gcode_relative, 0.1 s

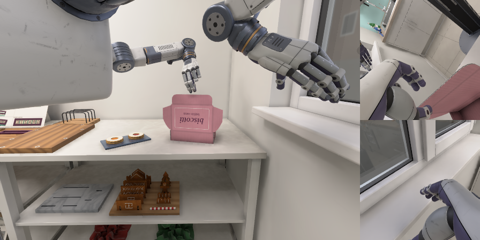R 392 -394 285, 59 -31 -75, -47 -88 0, 96, tips 15 -12 123, 21 106 124, 4 106 125, -13 107 122, -28 104 102. L 604 25 254, 12 -30 -95, 93 37 0, 35, tips 15 -22 125, 23 -72 125, 6 -72 125, -10 -40 66, -21 -39 59. Base. Camera -64 -407 305, 77 59 -24, 60 -80 -1

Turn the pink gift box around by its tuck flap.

T2 G91 G1 X-1.6 Y2.1 Z-7.1 A0.0 B0.0 C0.0 S28.2
T2 M100 (thumb) 0.4 -6.3 0.5
T2 M100 (index) 0.0 4.1 0.0
T2 M100 (middle) 0.0 4.2 -0.1
